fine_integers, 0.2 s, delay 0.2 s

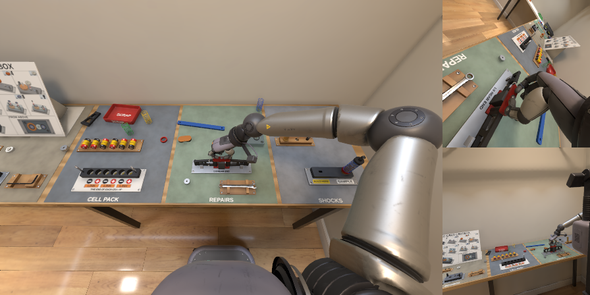R 447 -1 69, 0 -1 -100, 8 100 -1, 7, tips 14 25 90, 15 54 91, 6 36 62, -8 34 55. Base. Head 0 56. Camera 122 -3 620, 56 0 -83, 0 -100 0
44671,-114,6934,-1236,-31370,93,708,1425,2529,9033,1476,5382,9140,557,3613,6221,-832,3379,5509,0,0,0,11,9761

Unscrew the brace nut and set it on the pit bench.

44685,-207,6624,-168,-31363,-4,691,1407,2538,9026,1478,5365,9141,557,3627,6227,-836,3401,5485,-21,-8,-3,-4,9737
